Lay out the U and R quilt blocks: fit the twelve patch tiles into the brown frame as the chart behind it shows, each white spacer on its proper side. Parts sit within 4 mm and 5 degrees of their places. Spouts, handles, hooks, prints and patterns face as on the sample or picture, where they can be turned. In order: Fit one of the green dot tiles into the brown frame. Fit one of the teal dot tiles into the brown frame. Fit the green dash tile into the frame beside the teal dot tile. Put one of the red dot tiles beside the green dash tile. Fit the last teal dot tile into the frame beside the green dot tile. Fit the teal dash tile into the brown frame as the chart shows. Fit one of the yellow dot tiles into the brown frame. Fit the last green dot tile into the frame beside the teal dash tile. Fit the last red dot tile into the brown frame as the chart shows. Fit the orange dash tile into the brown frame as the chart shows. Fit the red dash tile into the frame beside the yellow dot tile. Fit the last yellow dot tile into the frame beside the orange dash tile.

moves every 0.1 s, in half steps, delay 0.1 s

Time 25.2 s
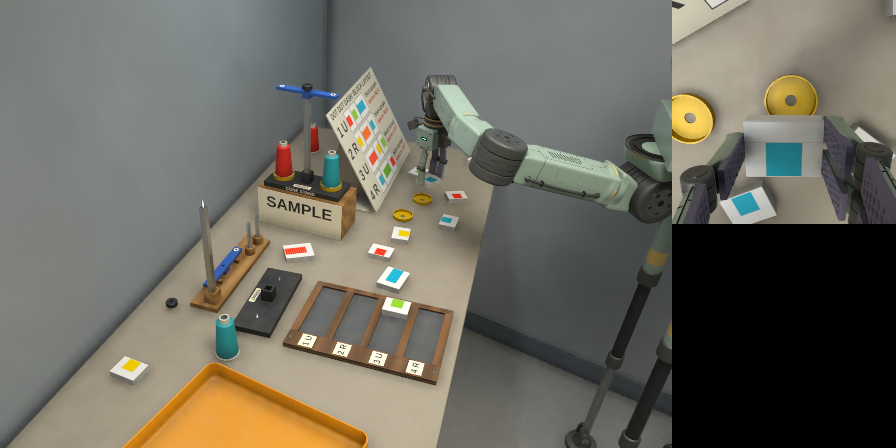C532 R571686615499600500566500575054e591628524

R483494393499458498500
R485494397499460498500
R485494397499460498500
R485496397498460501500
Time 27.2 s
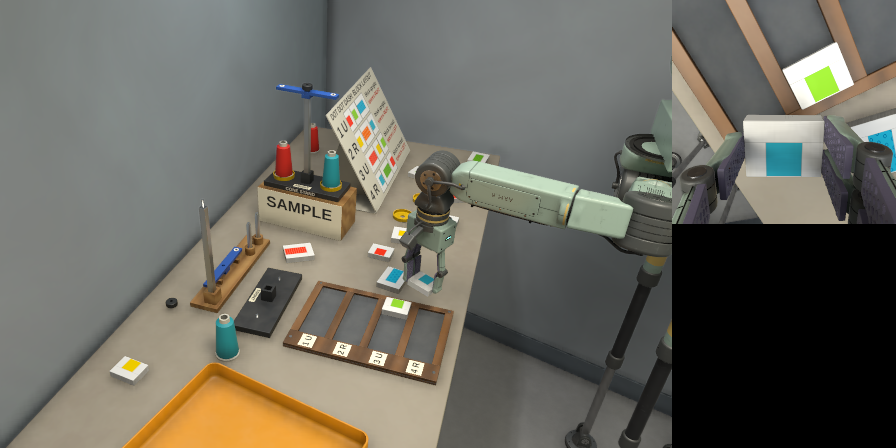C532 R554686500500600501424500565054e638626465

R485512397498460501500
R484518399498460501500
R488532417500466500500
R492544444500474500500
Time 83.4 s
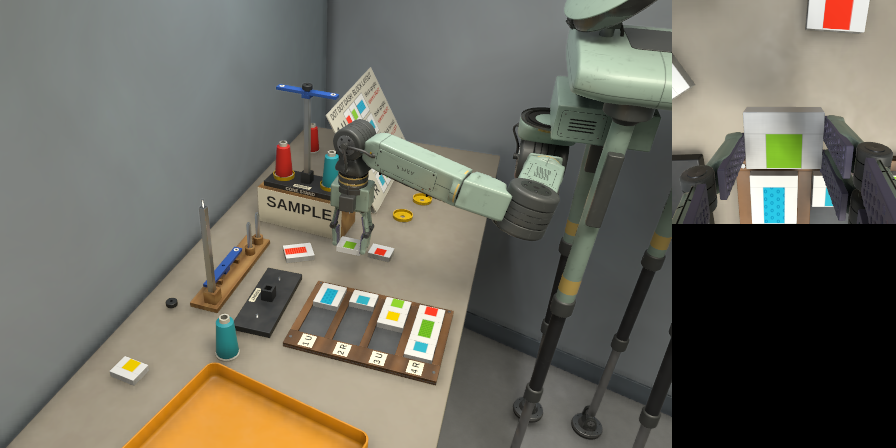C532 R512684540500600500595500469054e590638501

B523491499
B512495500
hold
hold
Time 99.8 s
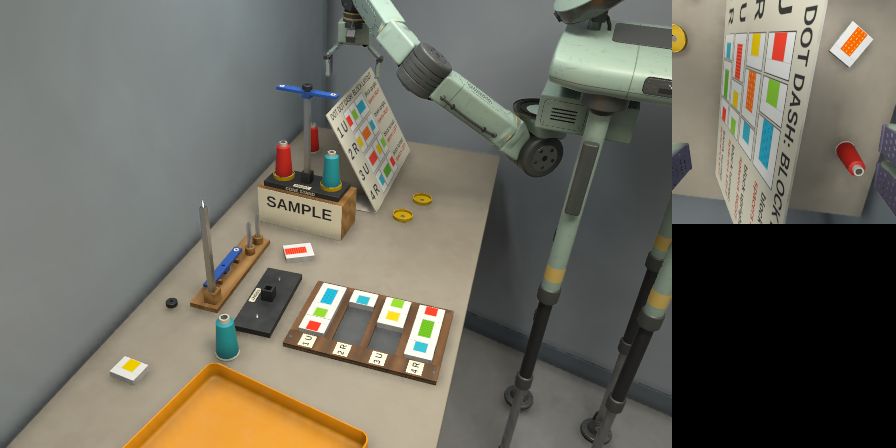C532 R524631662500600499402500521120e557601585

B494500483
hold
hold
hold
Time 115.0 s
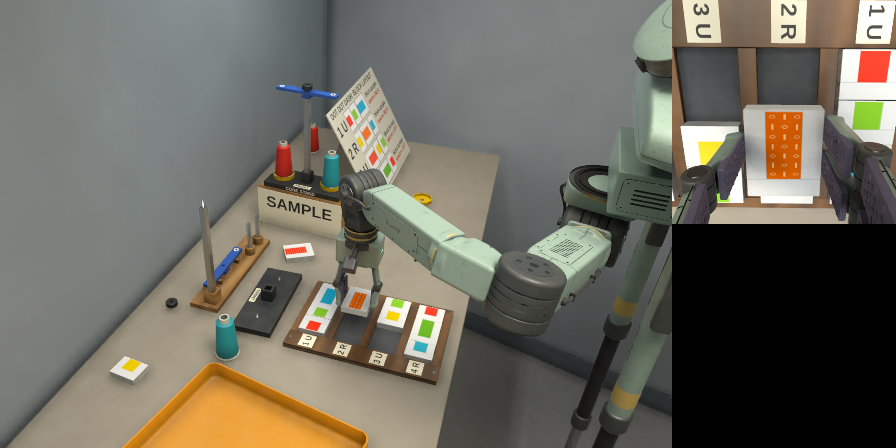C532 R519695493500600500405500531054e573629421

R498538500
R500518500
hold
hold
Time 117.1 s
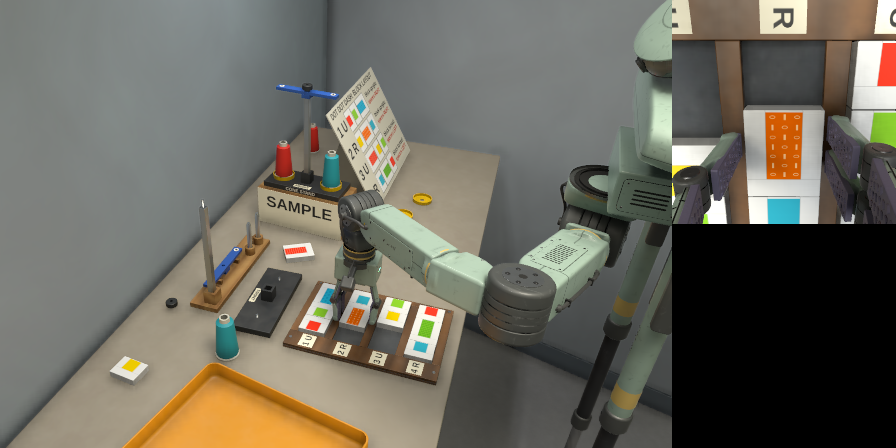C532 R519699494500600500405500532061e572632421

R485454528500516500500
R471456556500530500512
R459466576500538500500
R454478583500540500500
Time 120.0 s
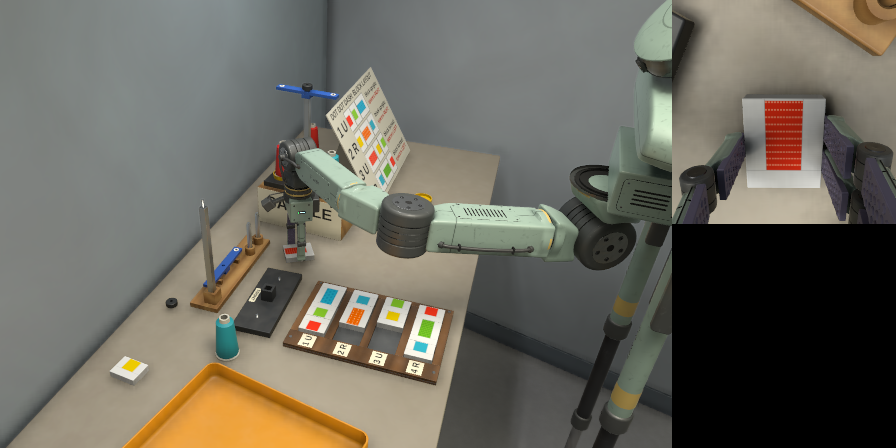C532 R487703555500600500478500598055e538639481

R500498500
R500478500500502500500
R503456494500508500500e503484492
R522450465500532500500e508484455
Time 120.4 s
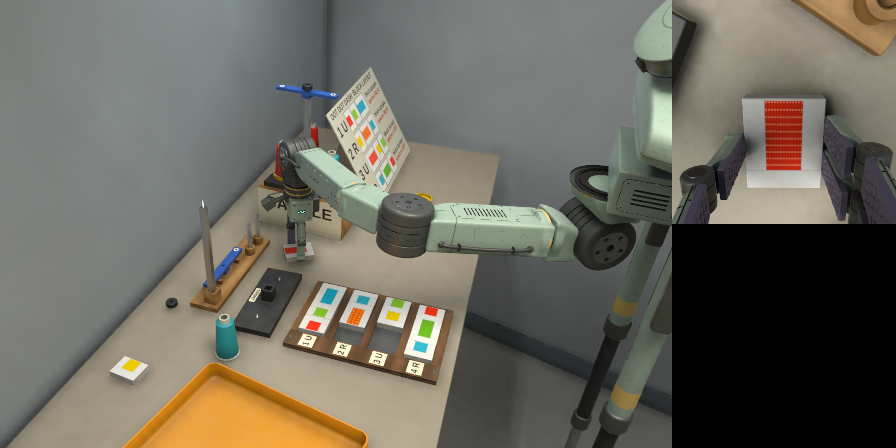C532 R486700555500600499479500598054e538637481

R542456432500558500500
R552464415502570498500
R557474410499570496500
R559482408498572498500
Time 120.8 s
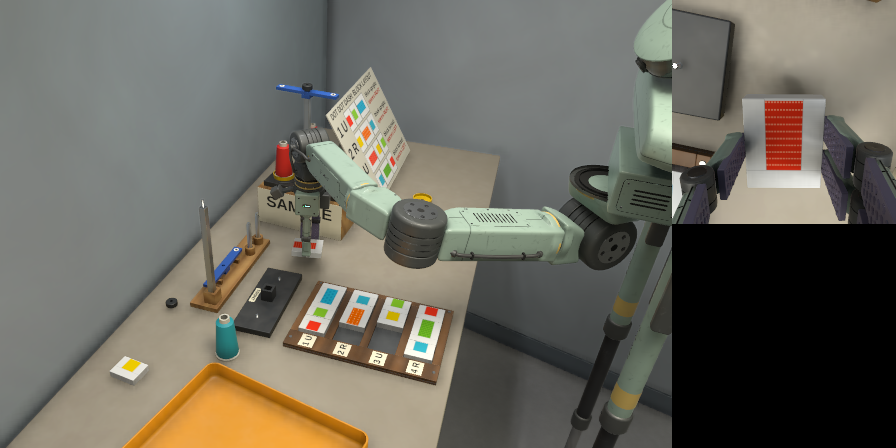C532 R496691541499600500522500598054e543634460

R558486406500574498500
R559488408500572498500
R560490406500572498500
R558494406498572498500
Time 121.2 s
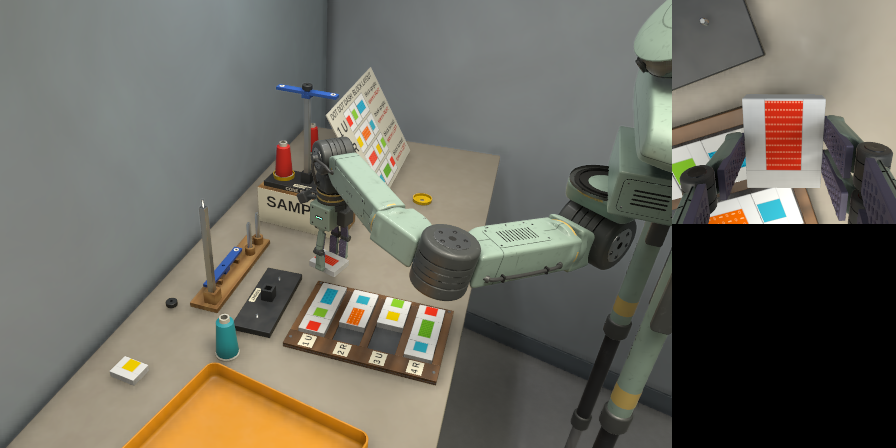C532 R508687520499600500569501572054e555634439

R558500406498574496500
R558504406499574496500
R560504404500572498500
R560508406500572498500e584532429
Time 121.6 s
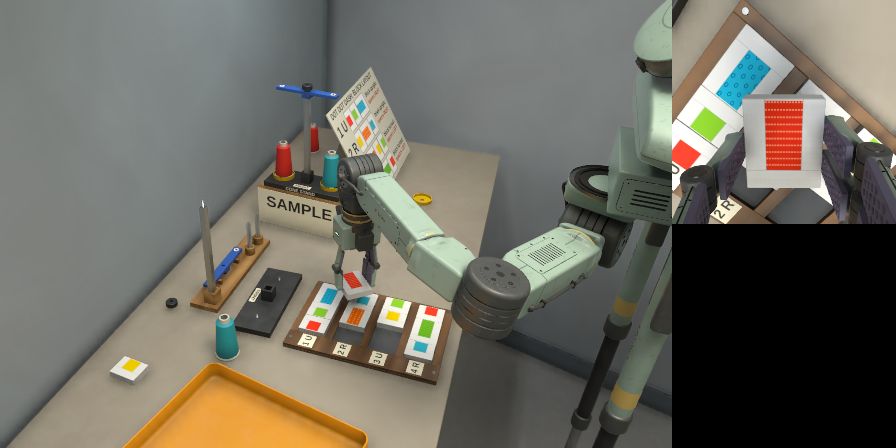C532 R521687500499600500597500525054e571637421

R557514410498570498500
R548530421498564498500
R535544441500550498500
R518546469500528498500
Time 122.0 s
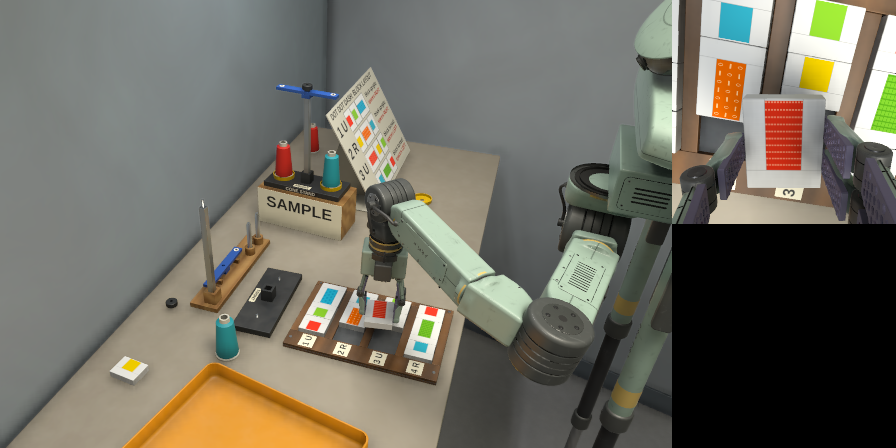C532 R533693481500600500596500473054e588645409

R507542489
R502524500
hold
hold
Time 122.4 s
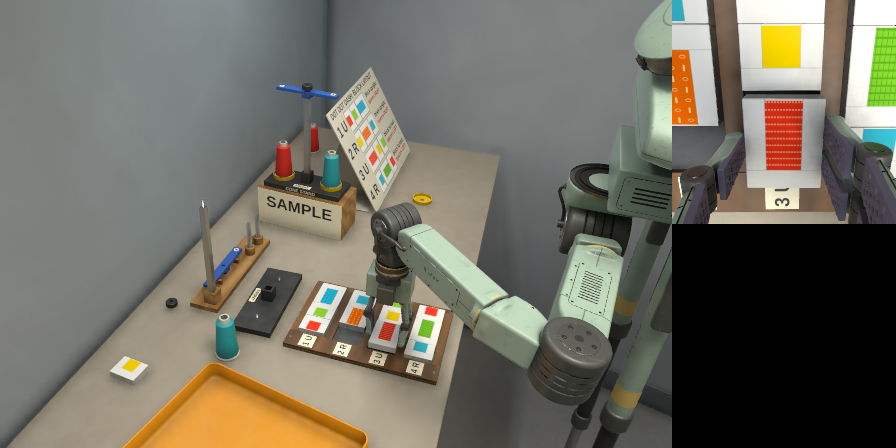C532 R534699479500600500595500468054e589648409

hold
R498500502
R499500504
R499502504500498500500
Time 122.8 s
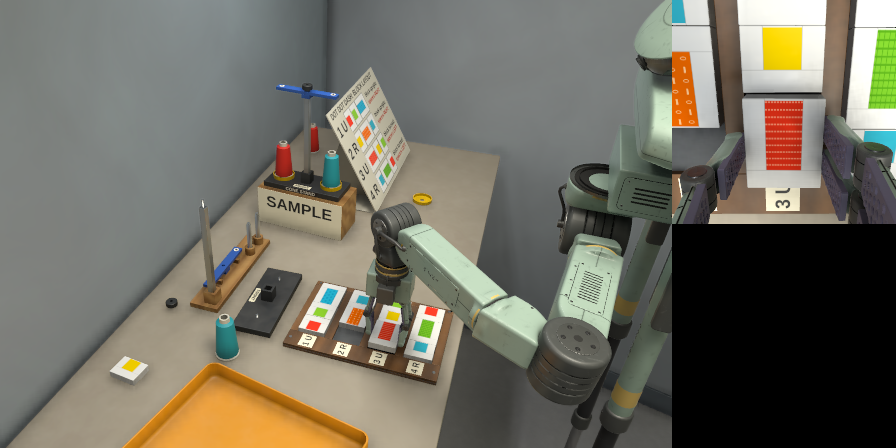C532 R534699480500600500595500469054e589647409

R500504502
R500508500
R500508500
R500506500
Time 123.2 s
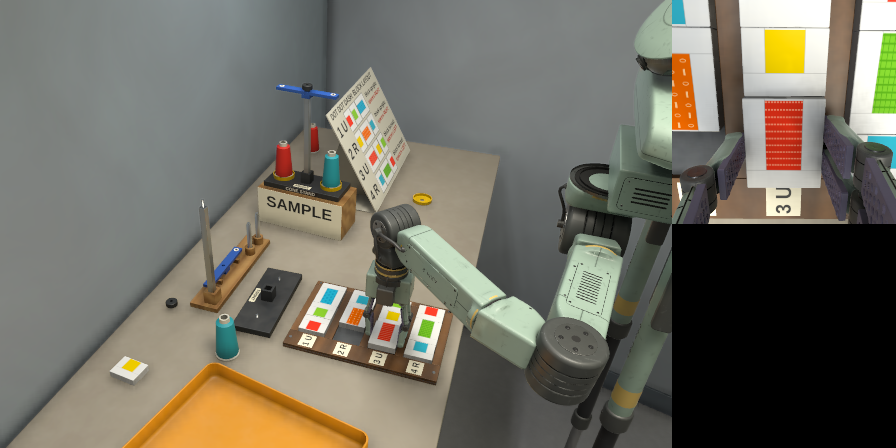C532 R534700480500600500595500469054e589648409

R500506500500500500510
R500504500500500500506
hold
hold
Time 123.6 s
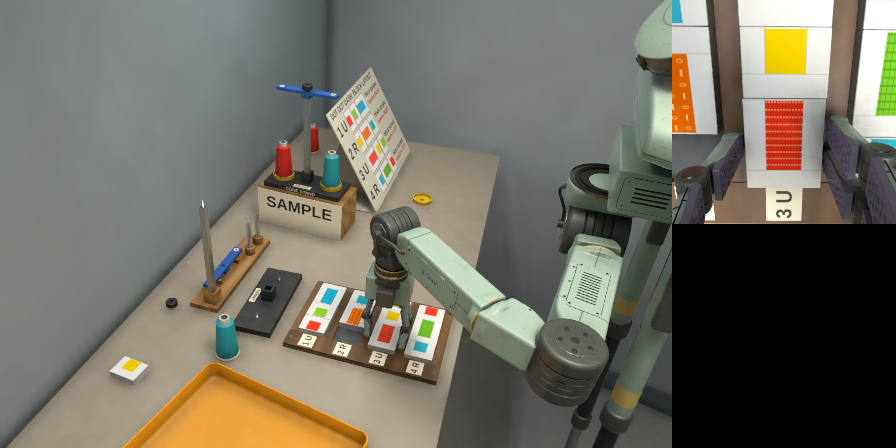C532 R534701480500600500595500469060e589649409

hold
hold
R500476500500498500500
R497452506500490500500
R478442531500464500500
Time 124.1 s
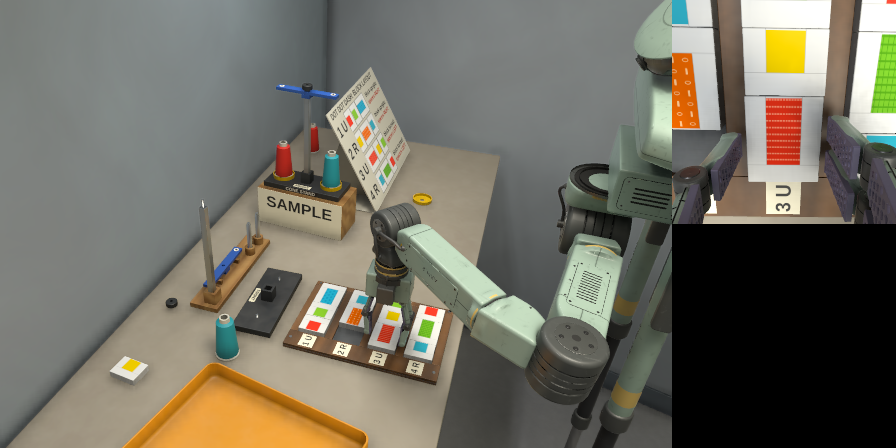C532 R534696481500600500596500473061e588646409

R457448560500440500512
R442458580500426500500
R439470587500426500500
R442478582500428500500
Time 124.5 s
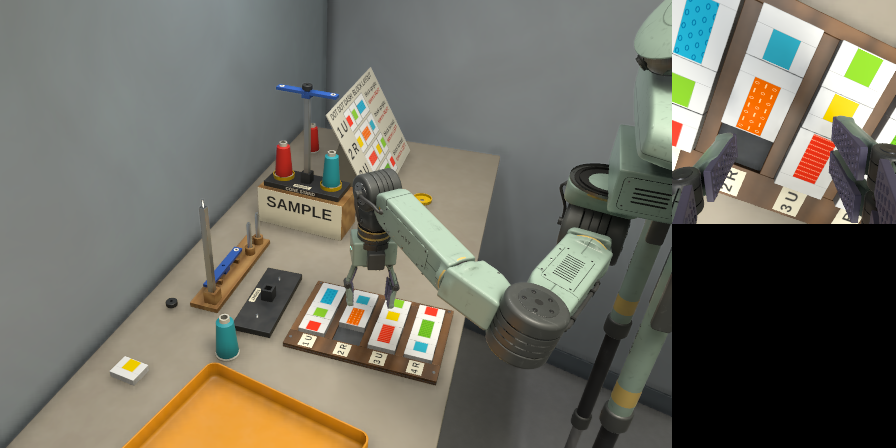C532 R521686499501600500596499529073e571637421

R447484573500436502500
R457488558500450502500
R471492540500466502500
R486498520500482502500
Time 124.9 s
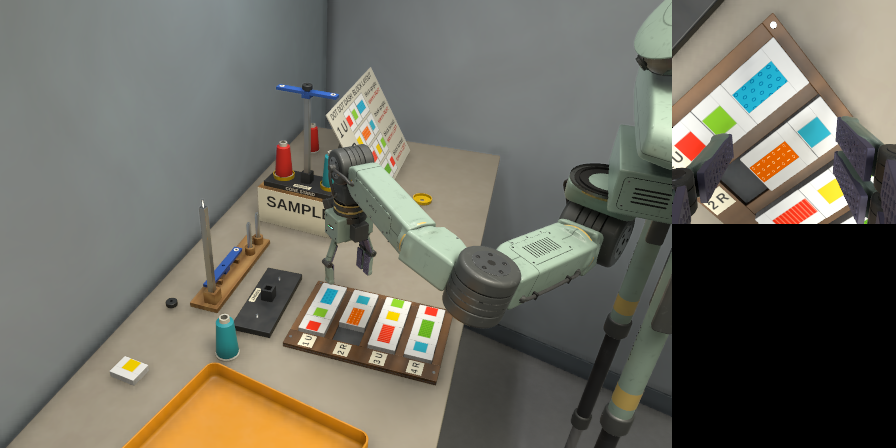C532 R513683510500600499581500559073e560632433

R497500504
hold
hold
hold
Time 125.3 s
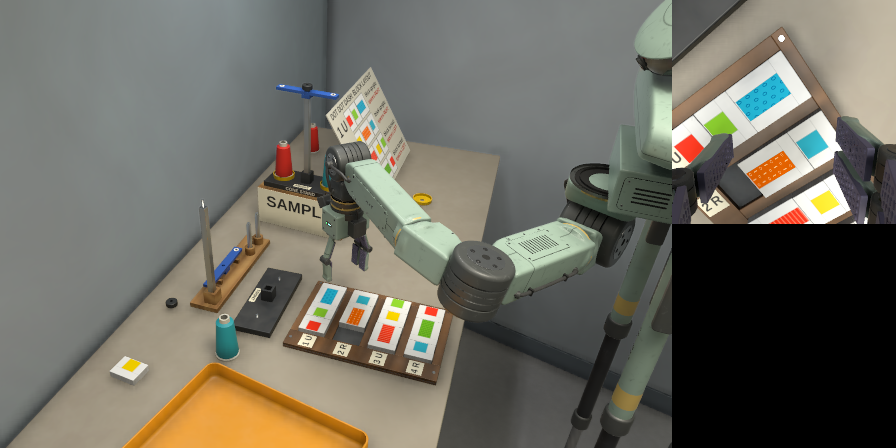C532 R513683510500600500580500559073e559632433

B503504505
B508511513
R498502498 B514519522
B519526531
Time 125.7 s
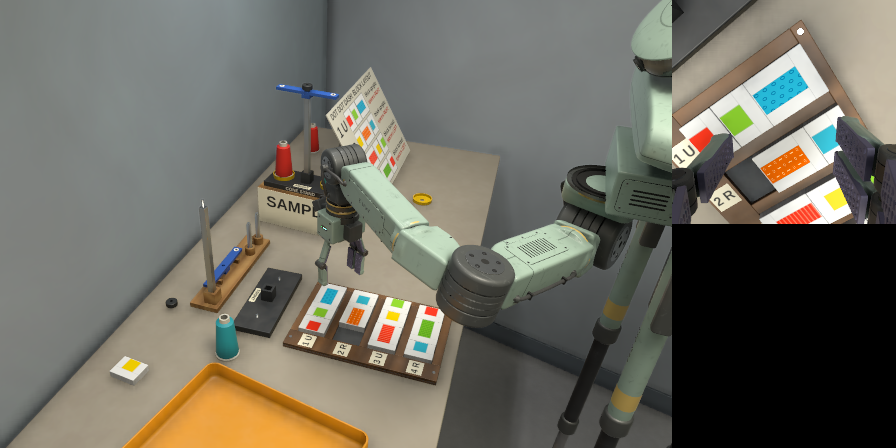C532 R505683498500600499578501563073e556632426

B522532538
B524537542
B526539545
B527540546
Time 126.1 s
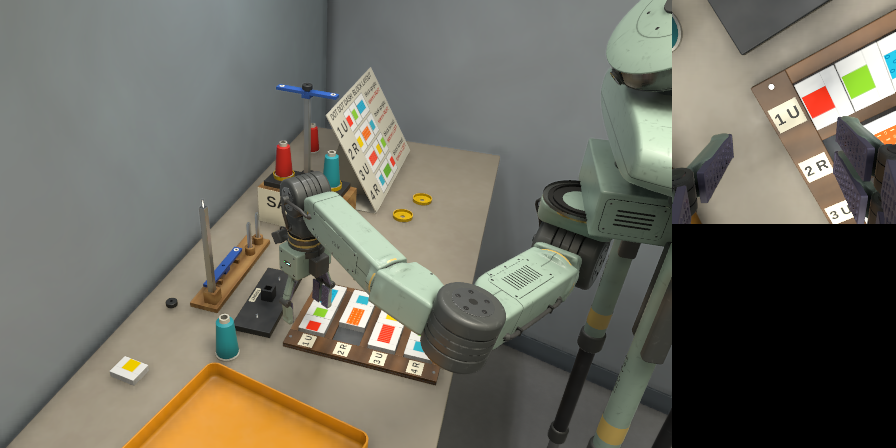C532 R489683468500600500570500571073e548632400

B526539546
B524536542
B521531536
B517524529
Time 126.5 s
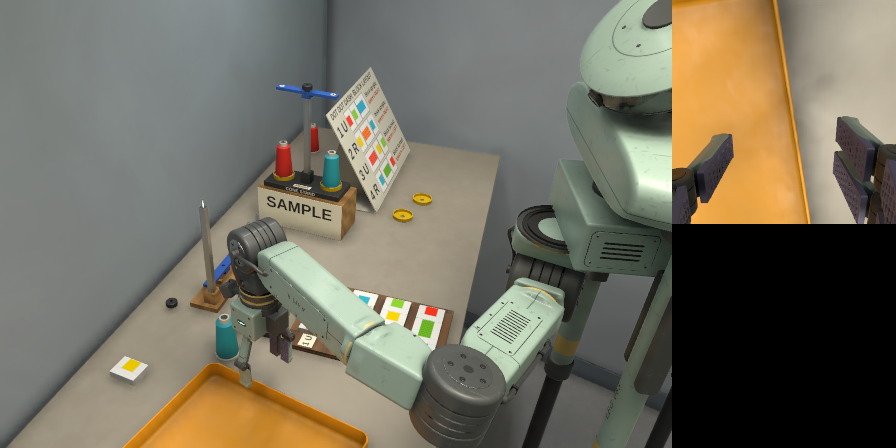C532 R475684432500600500560500580073e542632372

B512517521
B507510513
hold
hold
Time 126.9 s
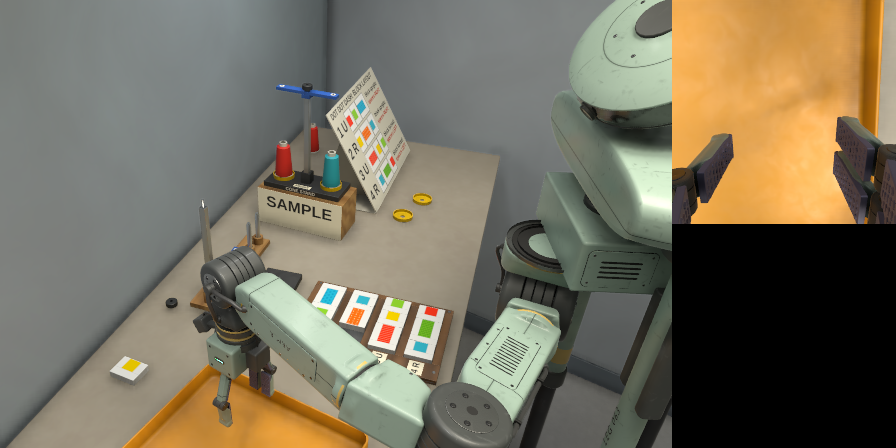C532 R472684420500600500557500582073e541632363

hold
hold
hold
R481498512500484500500
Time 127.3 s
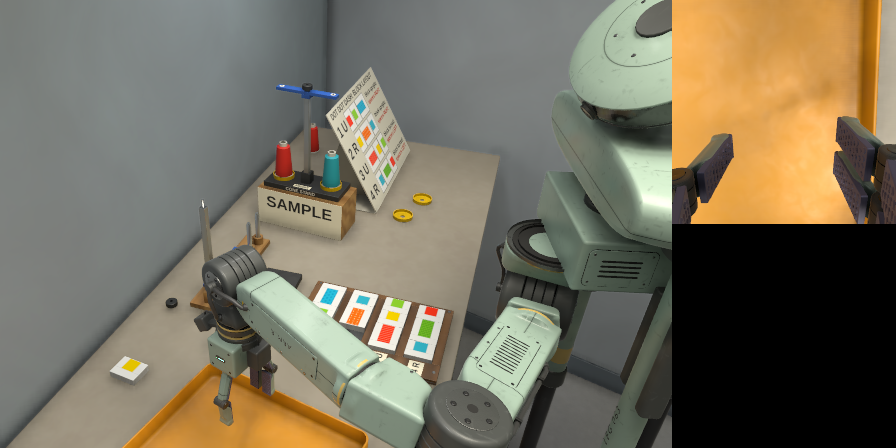C532 R472683421500600500555500583073e541632363

R460498526500468500500
R437502540500450500500
R420502549500436500500
R411502555500428502500
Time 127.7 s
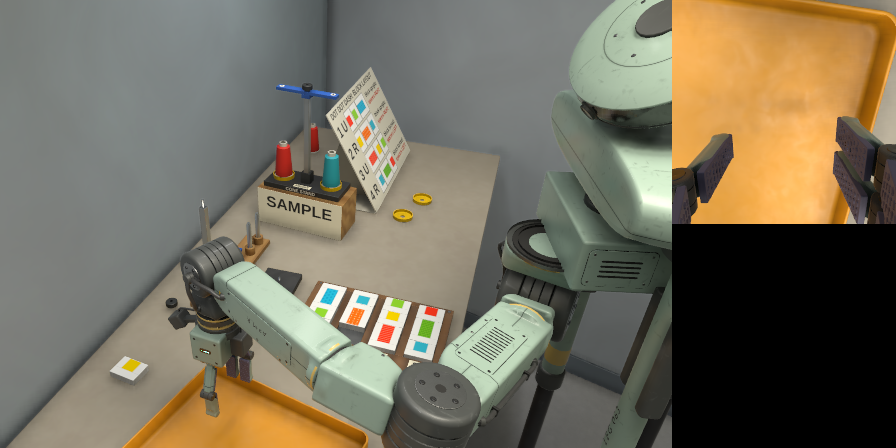C532 R457684430501600500517500598073e529630372

R411504555500426502500
R411504555500426502500
R409504555500428502500
R409506557500426502500
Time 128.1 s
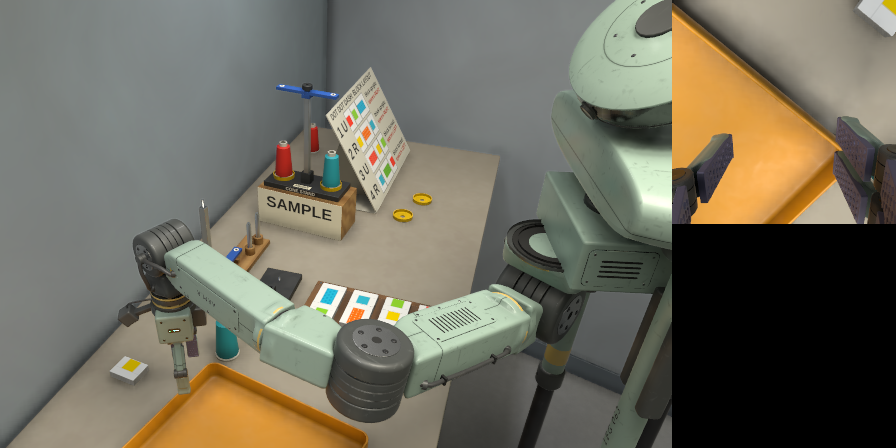C532 R440684440501600500469500595073e514629390

R409510557500426502500
R411514555499426504500
R414518551499428504500
R423530547500432502500
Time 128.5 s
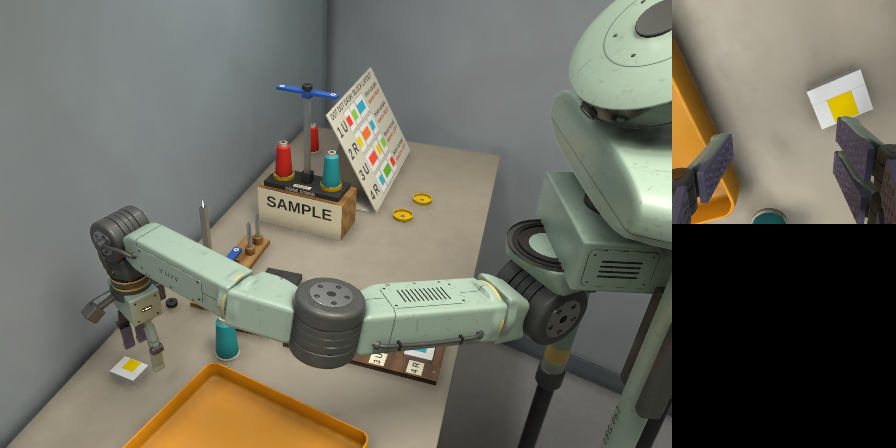C532 R420687452501600500423501564073e501632414

R439542536500442502500
R465546519499466504500
R487540505499488504500
R496524497500498502500
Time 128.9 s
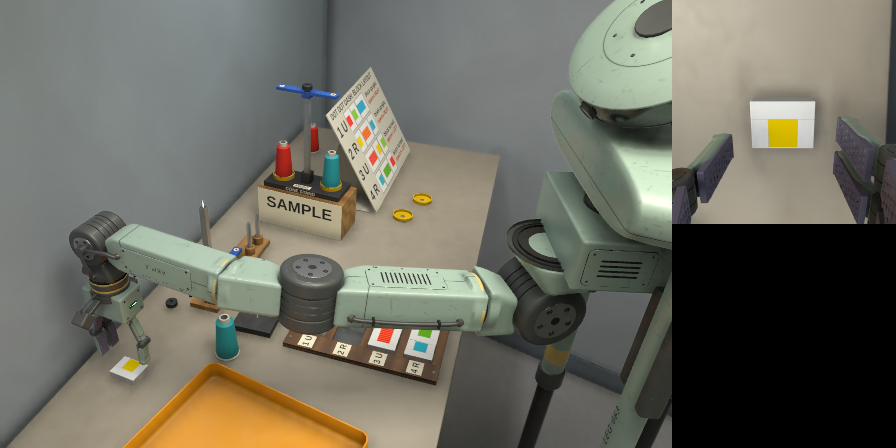C532 R412696457500600500409500540073e498637429

hold
hold
hold
hold
hold
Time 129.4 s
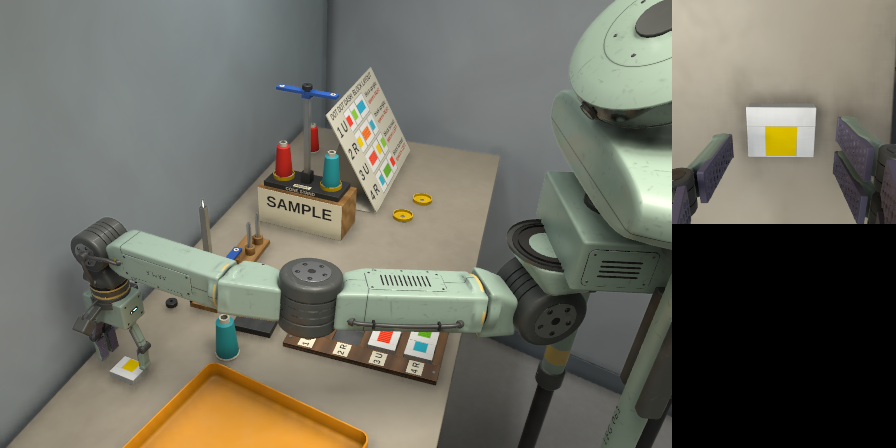C532 R412697457500600500409500540073e498638429

hold
R502502502
hold
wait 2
R502512498
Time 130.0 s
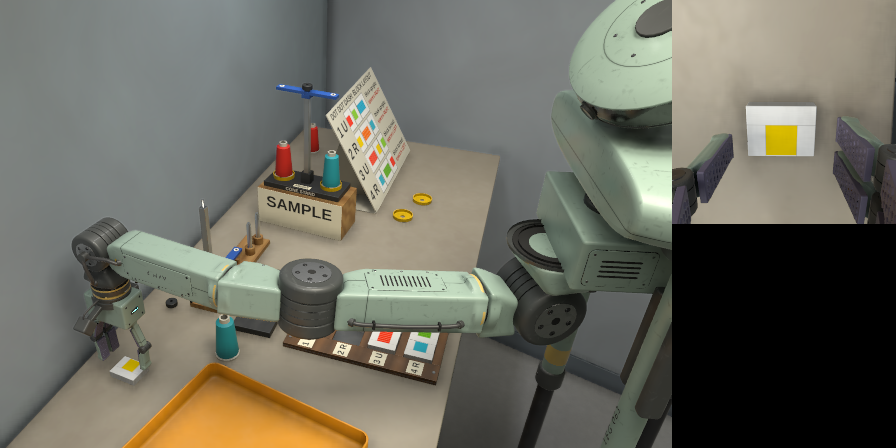C532 R412697458500600500409500540073e498638428

R502524498500502500492
R502528498
R500522500500500500460
R500512500500500500460
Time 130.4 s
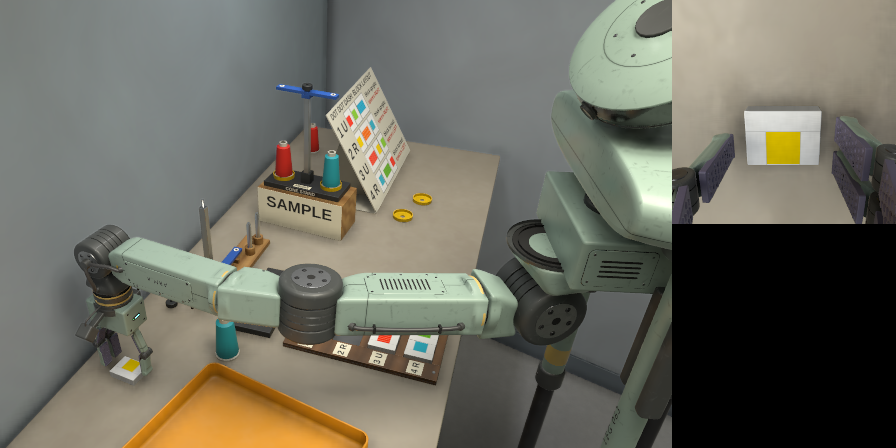C532 R413702457500600500409500541065e498640427

R500502500500500500460
R500500500500500500490
R500500500500500500490
R500500500500500500490
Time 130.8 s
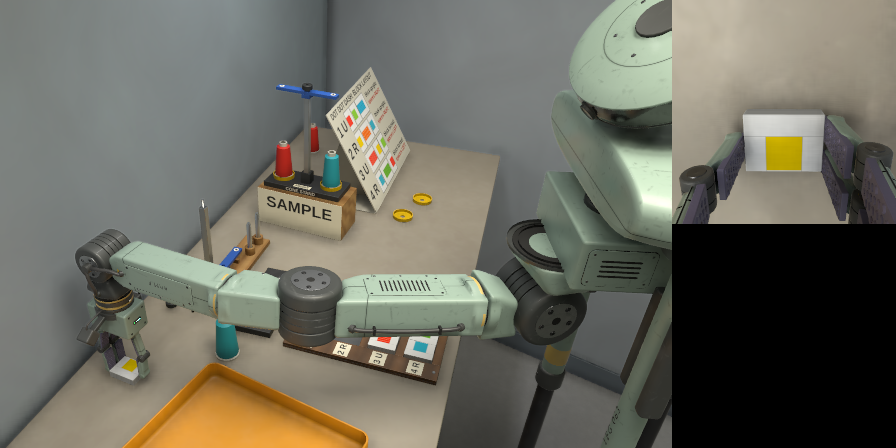C532 R413703457500600500409500541055e498641427

R500496500
R500478500500502500500
R506454501500510500500
R527436506500534500500
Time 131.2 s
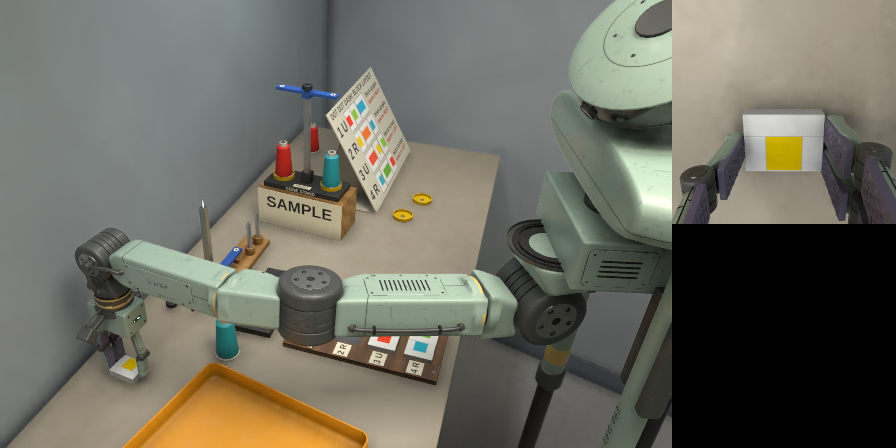C532 R413700457500600500410500543054e498638426

R553428509500558500500
R571430511500570500500
R583432513500576498500
R587436514501576496500
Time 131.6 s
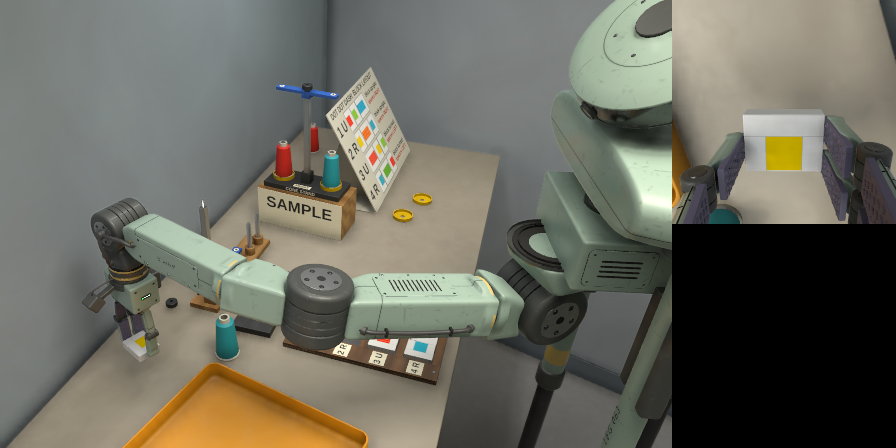C532 R425685459499600500436499577054e503628411

R587438514501576496500e527474446
R587442514498574498500e526478454
R591444515498576498500
R594454518501576496500
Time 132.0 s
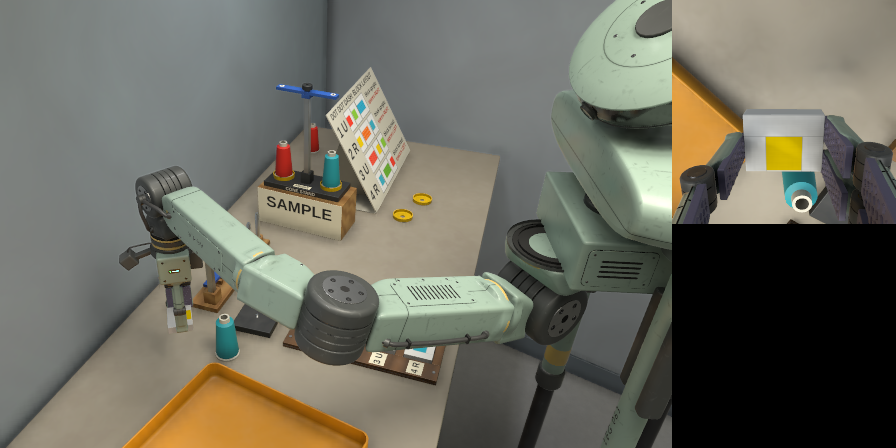C532 R446670463499600499495501600054e510622399

R598470520501576496500
R599494525500574498500
R601514527500574498500
R601528527499576496500
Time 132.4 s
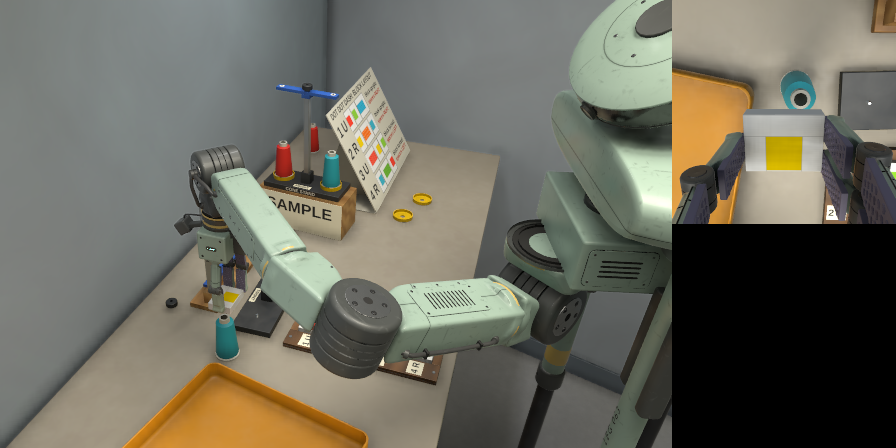C532 R465667467499600500543501590054e514622391

R597534526499574496500
R598540529500576498500
R594542528500576498500
R592544527500576498500e493542496
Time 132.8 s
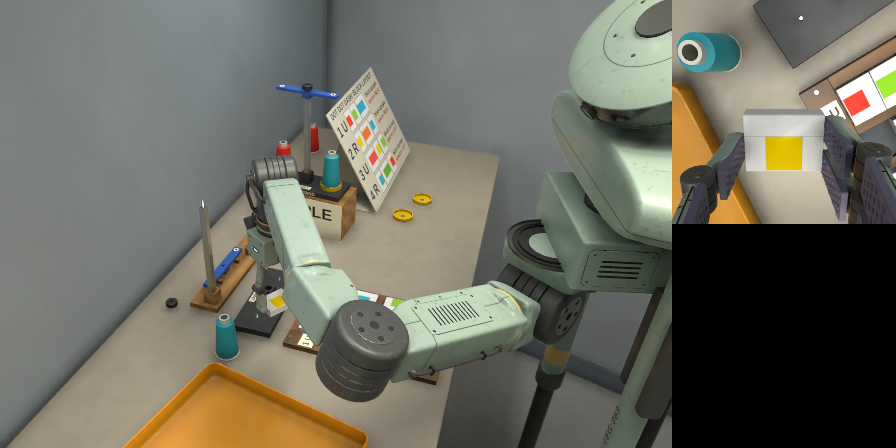C532 R489676474499600499589501546054e515628388

R592546527501574496500
R593548525501574496500
R587552524500572498500
R570558519500562498500
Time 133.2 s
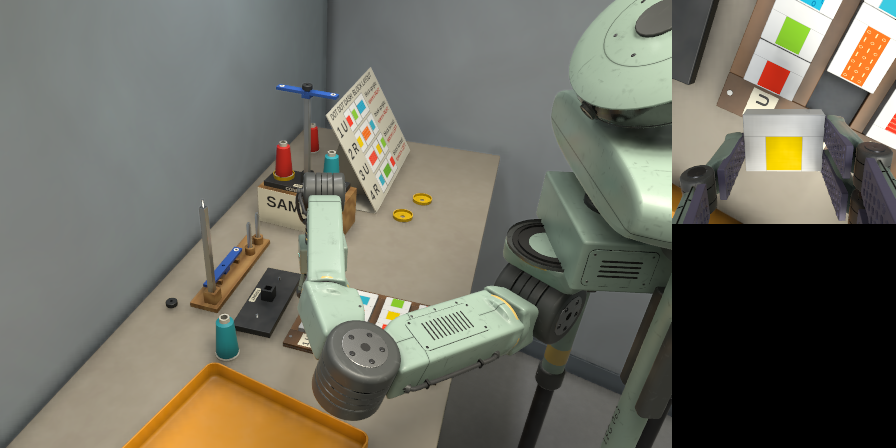C532 R506685478500600499600500499054e512636390

R552562513500550498500
R527554508500528498500
R508542502500510500500
R500524500
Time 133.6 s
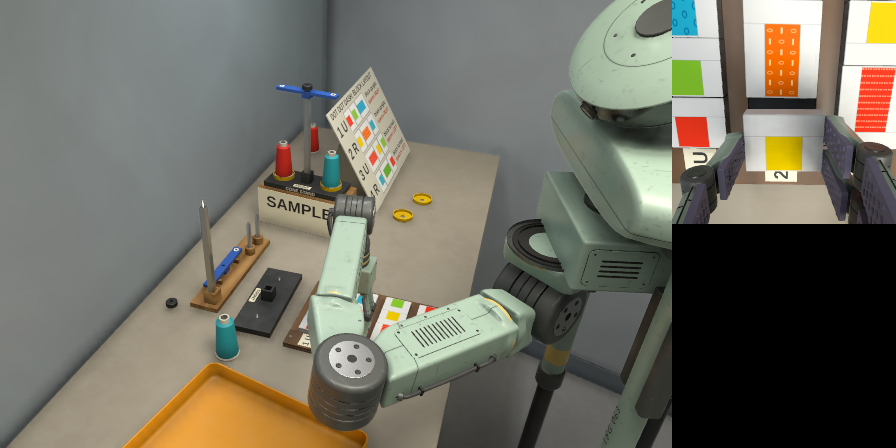C532 R516697481500600499595500468054e511643391

hold
hold
hold
R499500504500498500500
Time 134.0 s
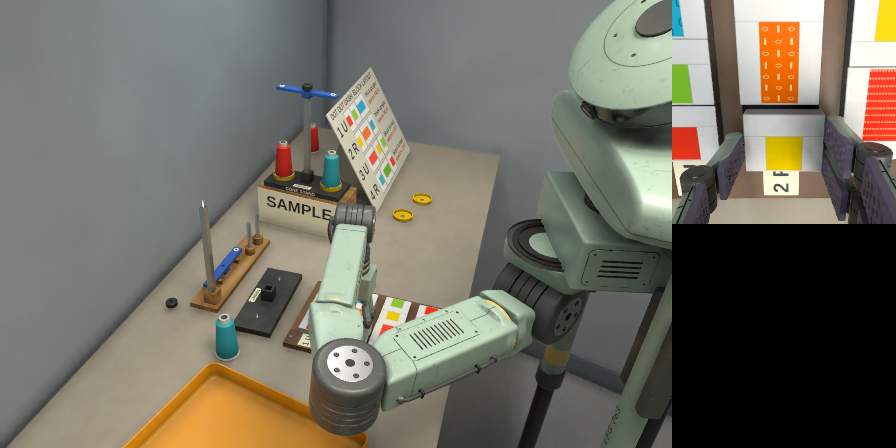C532 R516699481500600500595500468054e511643391

R498500510
R498502508
R500504502
R500506500
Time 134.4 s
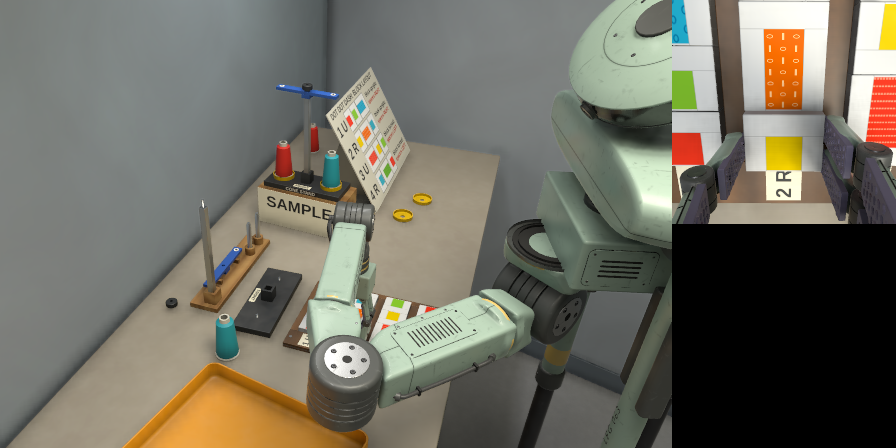C532 R515700482500600499595500469054e510643392

R500508500
R500506500
R500504500500500500510
R500502500500500500506
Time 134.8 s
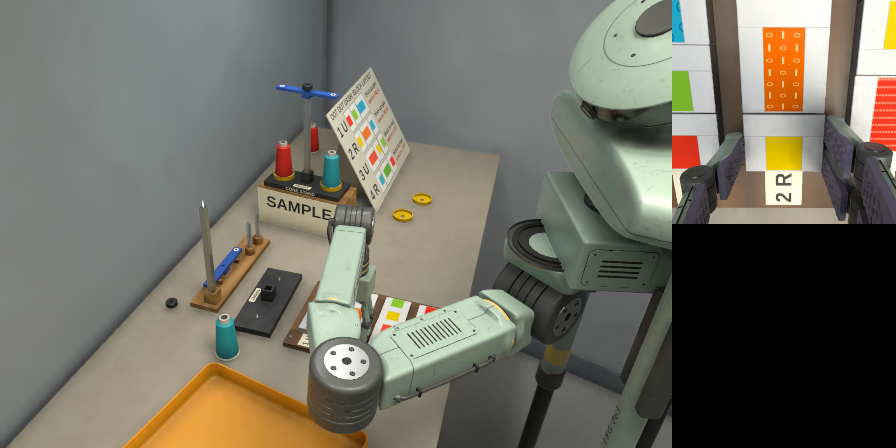C532 R515701482500600499595500469055e510644392

hold
hold
hold
hold
R500482500
